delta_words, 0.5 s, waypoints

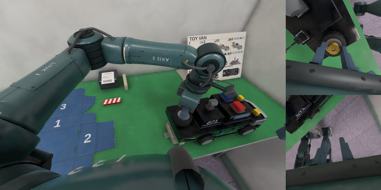R 328 238 110, 0 100 1, 97 0 -24, 31. L 154 345 249, 0 100 -1, -56 -1 -83, 36. Base. Head 16 46. Camera 513, 0 72 70, 100 0 0

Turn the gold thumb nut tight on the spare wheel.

R right 0 L right 0 ccw 5 close 15 E499500
